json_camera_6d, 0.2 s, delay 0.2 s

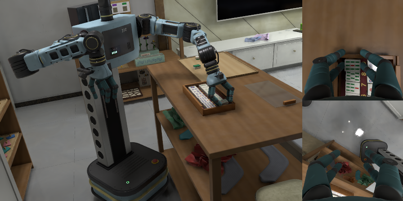R -182 -18 1178, 12 90 42, -74 -20 64, 56, tips 19 -36 131, 19 36 131, -19 36 131, -19 -36 131. L 324 2 1331, 34 94 2, -94 34 -8, 33, tips 18 25 131, 19 -24 131, -19 -26 131, -19 26 131. Base. Camera 648, -11 -90 -42
{"right": {"position": [-0.182, -0.018, 1.178], "rotation": [-0.660, 0.387, -0.644, -0.742, -0.203, 0.639], "gripper": 0.056, "thumb": [0.019, -0.036, 0.131], "index": [0.019, 0.036, 0.131], "middle": [-0.019, 0.036, 0.131], "ring": [-0.019, -0.036, 0.131]}, "left": {"position": [0.324, 0.002, 1.331], "rotation": [0.081, -0.009, -0.997, -0.936, 0.342, -0.079], "gripper": 0.033, "thumb": [0.018, 0.025, 0.131], "index": [0.019, -0.024, 0.131], "middle": [-0.019, -0.026, 0.131], "ring": [-0.019, 0.026, 0.131]}, "base": [0.000, 0.000, 0.000]}

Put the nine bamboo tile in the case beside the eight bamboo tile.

{"right": {"position": [-0.182, -0.018, 1.178], "rotation": [-0.661, 0.385, -0.644, -0.742, -0.202, 0.639], "gripper": 0.056, "thumb": [0.019, -0.036, 0.131], "index": [0.019, 0.035, 0.131], "middle": [-0.019, 0.036, 0.131], "ring": [-0.019, -0.036, 0.131]}, "left": {"position": [0.324, 0.008, 1.334], "rotation": [0.103, -0.020, -0.994, -0.951, 0.292, -0.104], "gripper": 0.034, "thumb": [0.018, 0.025, 0.131], "index": [0.019, -0.025, 0.131], "middle": [-0.019, -0.013, 0.128], "ring": [-0.019, 0.013, 0.127]}, "base": [0.000, 0.000, 0.000]}
